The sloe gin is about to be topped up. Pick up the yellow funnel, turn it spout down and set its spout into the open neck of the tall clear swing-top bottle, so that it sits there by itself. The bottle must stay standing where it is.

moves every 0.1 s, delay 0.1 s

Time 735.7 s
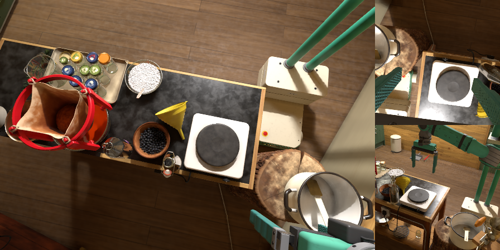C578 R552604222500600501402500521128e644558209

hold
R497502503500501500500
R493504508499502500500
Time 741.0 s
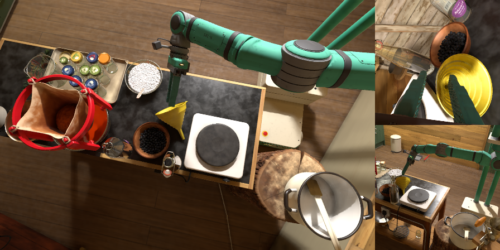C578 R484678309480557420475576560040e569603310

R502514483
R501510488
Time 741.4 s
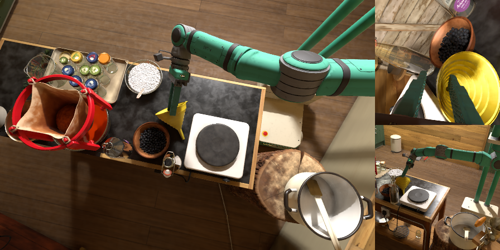C578 R485683302480557420475576560040e569605304

R500500500
R500500500500500500460
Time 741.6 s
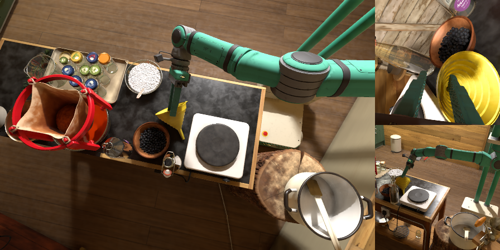C578 R485683302480557420475576560040e569605303

R500500500
hold
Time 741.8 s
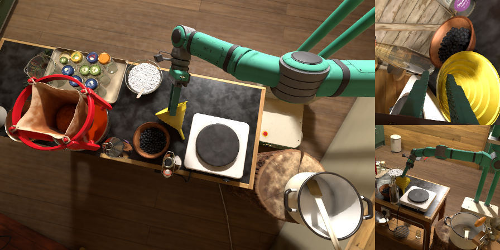C578 R485684302480557420475576560005e569606303

hold
R500499500
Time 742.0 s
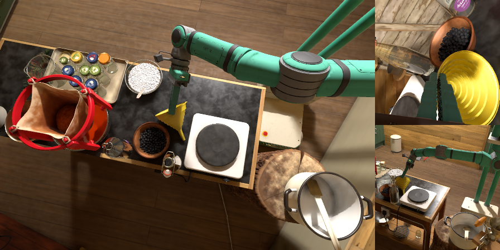C578 R485683302480557420475576560004e569605303

R501494499
R502487499
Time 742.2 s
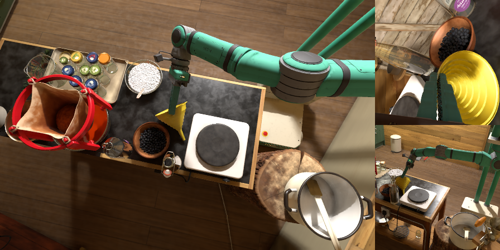C578 R485683302480557420475576560004e569605303

R504476500502500501500
R507468500504499502500
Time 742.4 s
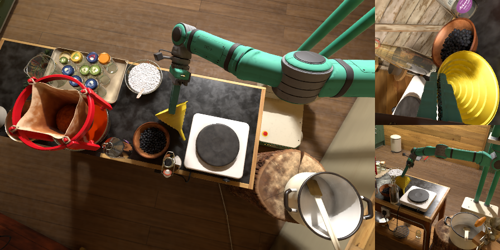C578 R486678302479557421474575561004e569601301

R510463499506499502500
R512465499507500503500
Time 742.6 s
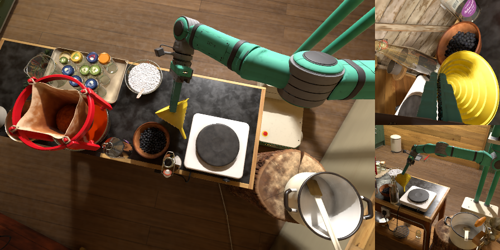C578 R487672302479559422473573563004e569597298

R511472498506500503500
R507481498505499501500
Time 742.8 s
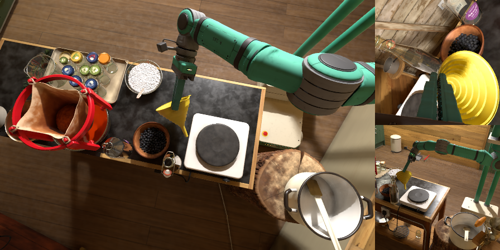C578 R490664302476563426471568568004e571587289

R504489499503499500500
R503493499502500501500
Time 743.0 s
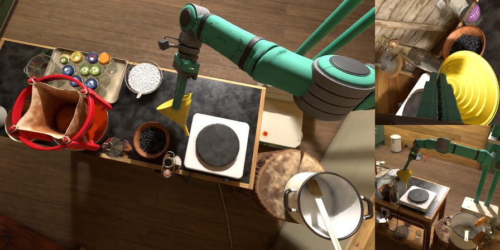C578 R491661302477565428471566569004e572585288

hold
hold
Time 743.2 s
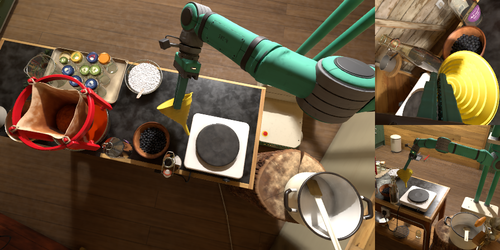C578 R491660301476566429470565570004e572583286

hold
R500492500502500501500
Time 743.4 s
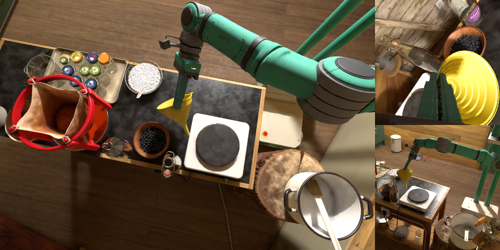C578 R491660301476566429470565570004e572584286

R501483500504500502500
R501472498508500503500
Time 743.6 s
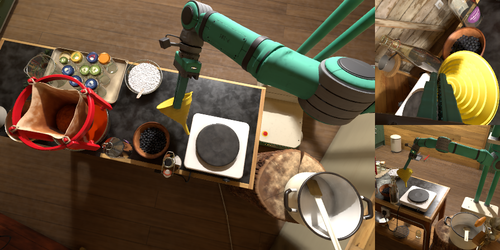C578 R491658301476567430470564571004e572583285

R502465496511500504500e513477470
R503457492514500506500
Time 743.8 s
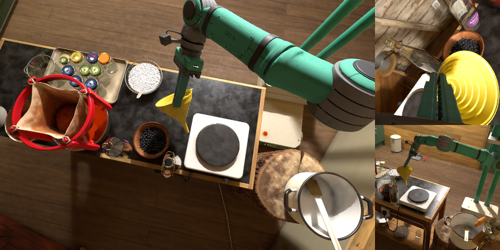C578 R491652301474571434468558575004e574578281

R503456488516500507500
R503457483517500507500
